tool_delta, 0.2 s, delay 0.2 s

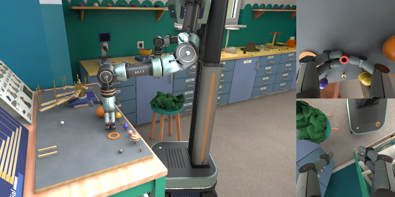R 70 431 1472, 0 100 3, -10 3 -99, 60, tips 0 -39 146, 12 38 146, -12 38 146. L -160 463 779, 0 100 0, -19 0 98, 13, tips 0 15 128, 12 -15 129, -12 -16 130. Base. Camera 477, 0 39 92, 100 -1 0

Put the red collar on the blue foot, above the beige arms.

R500500500500500500501t500500500i500501500m500501500 L500500497500500500487t500493497i500507497m500508497 B500500500
